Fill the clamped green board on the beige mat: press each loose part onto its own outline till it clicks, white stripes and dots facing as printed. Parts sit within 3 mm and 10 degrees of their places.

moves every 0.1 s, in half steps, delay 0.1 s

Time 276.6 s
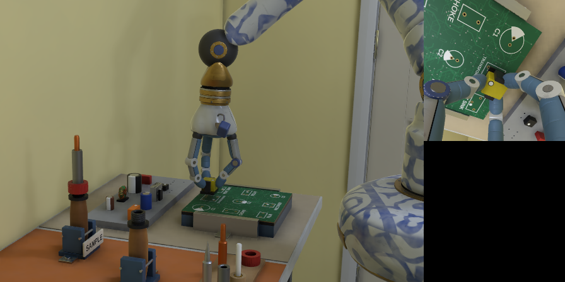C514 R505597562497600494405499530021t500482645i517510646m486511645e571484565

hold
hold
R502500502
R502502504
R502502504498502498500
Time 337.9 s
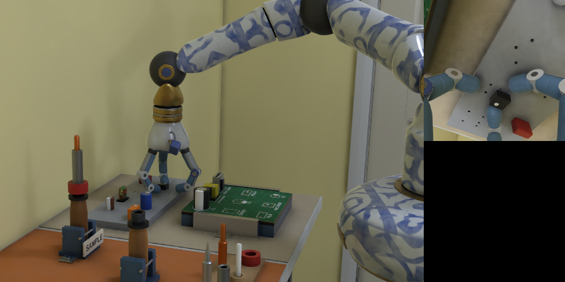C514 R482609583500600500404500528037t500473633i523514632m477513633e556515575

R507496518
R502498504
R496504488
R493500480
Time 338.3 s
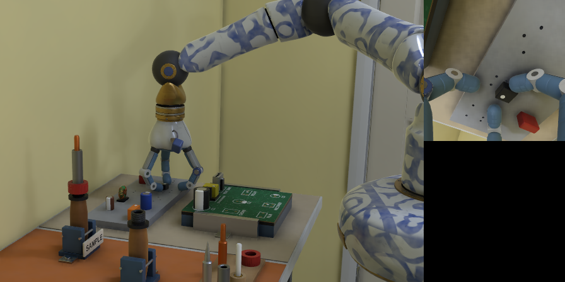C514 R483609585500600500404500528037t500473633i523514633m477513633e557515575

R495496482
R500498498
R502504512
R505500518
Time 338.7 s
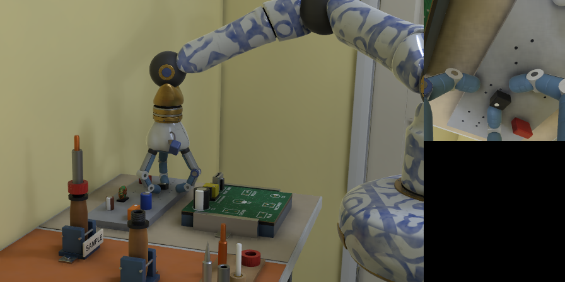C514 R482609583500600500404500528037t500473633i523514632m477513633e556515575

R507494516
R502498504
R498504490
R493502480
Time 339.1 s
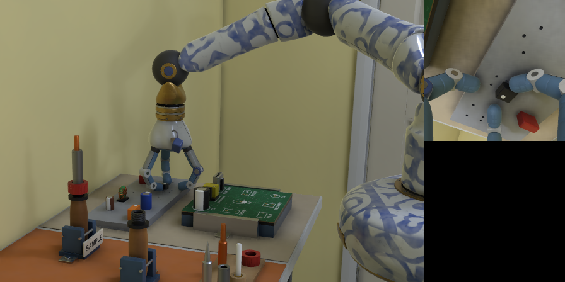C514 R483609586500600500404500528037t500473633i523514633m477513633e557515576

R493496482
R498498496
R504502512
R507500518
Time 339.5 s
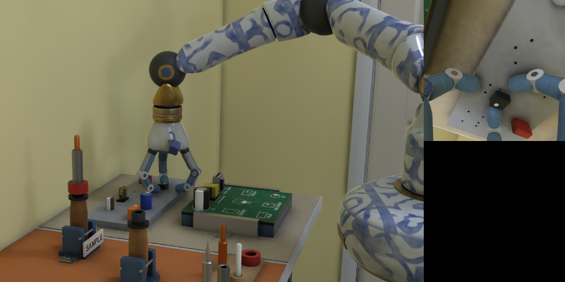C514 R482609583500600500404500528037t500473633i523514632m477513633e556514575

R507496516
R500498504
R496504490
R493502482
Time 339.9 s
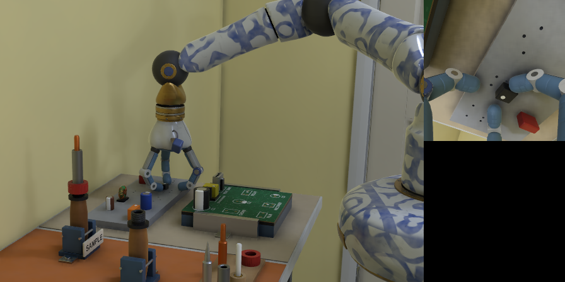C514 R483609585500600500404500528037t500473633i523514632m477513633e557515575

R495496482
R500496496
R504502510
R507502518
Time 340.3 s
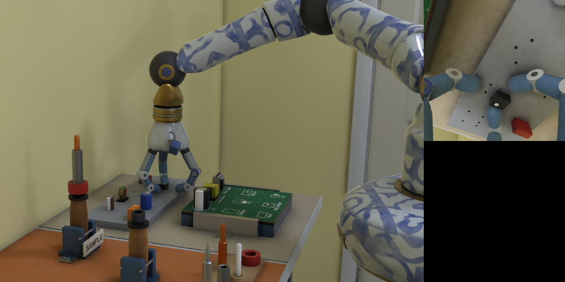C514 R482609583500600500404500528037t500473633i523514632m477513633e556515575

R505496518
R500498504
R498504488
R495502480
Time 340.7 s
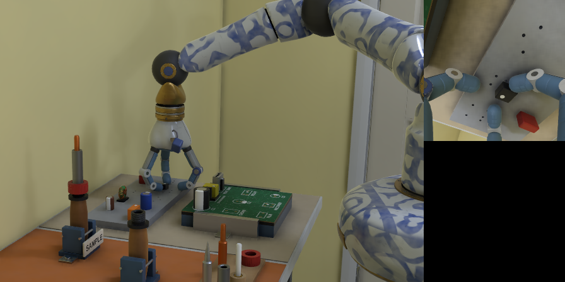C514 R483609585500600500404500528037t500473633i523513633m477513633e557515575

R493494482
R498498496
R504504510
R504504512
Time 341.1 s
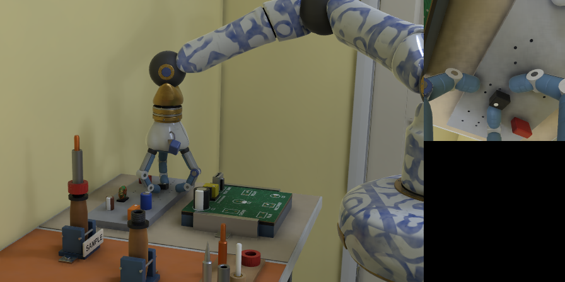C514 R482609583500600500404500528037t500473633i523514632m477513633e556514575

hold
hold
hold
R500496508
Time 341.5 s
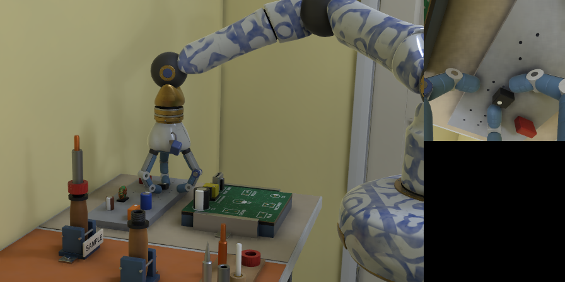C514 R482609584500600500404500528037t500473633i523514632m477513633e557515575

R499492514
R496498504
R496504490
R495502482
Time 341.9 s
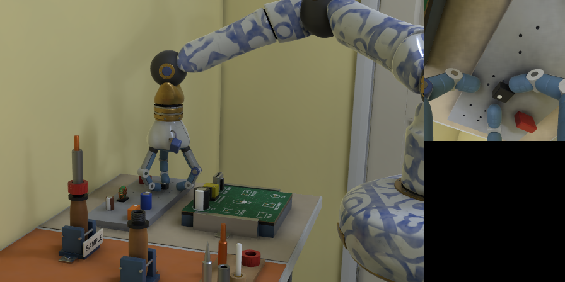C514 R482609585500600500404500528037t500473633i523514632m477513633e556515575

R495494484
R498498496
R502504510
R507502518
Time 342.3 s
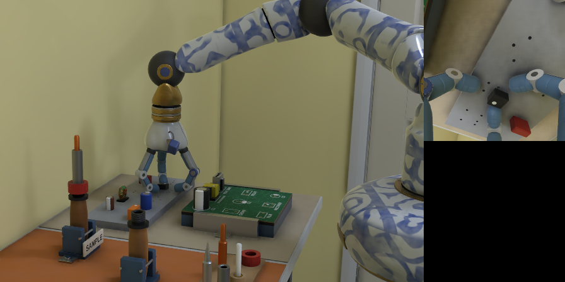C514 R481609584500600500404500528037t500473633i523514632m477513633e556515575

R507494518
R502498504
R496504488
R493500480
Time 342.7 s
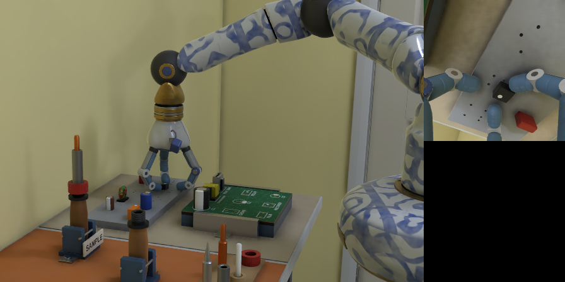C514 R482609585500600500404500528037t500473633i523514633m477513633e556515575

R495494482
R500498496
R502504512
R505502520
